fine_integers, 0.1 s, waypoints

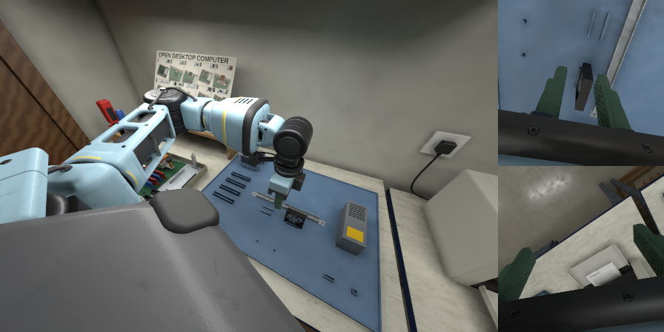R 331 -374 400, 0 0 -100, 0 100 0, 110. L 445 226 118, 0 0 -100, 94 34 0, 32. Base. Head 49 41. Camera 179 63 510, 49 56 -66, 75 -66 0
33100,-37380,40023,-2,31397,-4,11000,44502,22620,11769,18073,25687,-8,3188,0,0,0,8514,7215

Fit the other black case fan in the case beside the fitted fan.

33094,-37384,39989,-1,31418,-5,11000,47773,18160,9969,18102,25608,-25,3188,-3,-23,-1,8356,7213
